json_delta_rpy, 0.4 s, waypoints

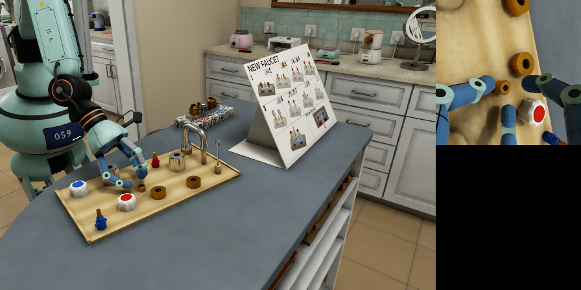R 587 -102 884, 68 12 -72, 50 -80 35, 34, tips 0 -25 147, 22 13 146, -21 13 146. Camera 1140 -494 1292, -55 70 -45, 79 62 0

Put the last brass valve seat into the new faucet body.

{"arm": {"position": {"x": 16.7, "y": 0.4, "z": -15.6}, "rotation": {"roll": 0.0, "pitch": -0.1, "yaw": 0.0}, "index": {"index_x": -0.4, "index_y": 0.4, "index_z": 0.0}, "middle": {"middle_x": 0.5, "middle_y": 0.8, "middle_z": 0.2}}}
